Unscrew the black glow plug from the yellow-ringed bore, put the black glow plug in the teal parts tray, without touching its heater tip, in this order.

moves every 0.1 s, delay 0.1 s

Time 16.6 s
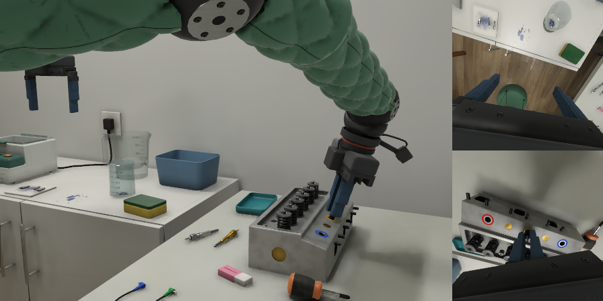C512 R550572448476597511521516404011e491480342 L396532515500600500593500464110e272494489

R498494498505477498500e498510516
R498494499503490499500e498508517
Re498508517
hold
hold
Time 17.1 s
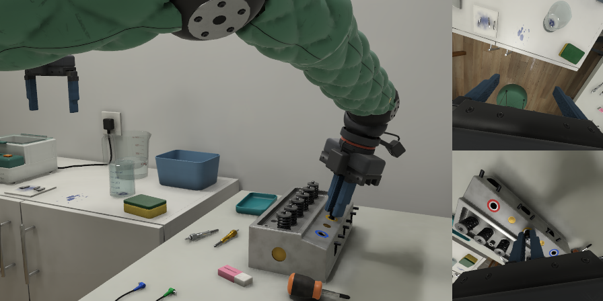C512 R550572448477597511547521414011e492480341 L396532515500600500593500464110e272494489

R498494498500500500510
hold
hold
hold
hold
hold
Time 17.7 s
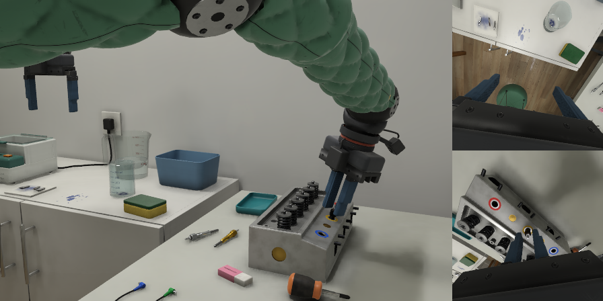C512 R550571448477597511547521414021e492479341 L396531515500600500593500464110e272493489

R500500499498506501500
R499499499496516502500
R498497499493529503500
R497496499490542504500
R498497499488549505500
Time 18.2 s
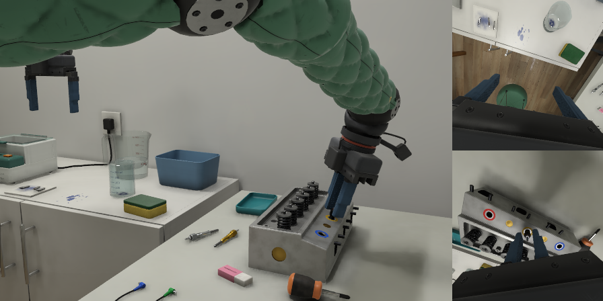C512 R550571448476597511516515403021e491479342 L396532515500600500593500464110e272494489

R499498499487551506500e492499526
R499498499487551506500
R498497499487551505500
R499498498487552505500e493500523
R499497499487552506500
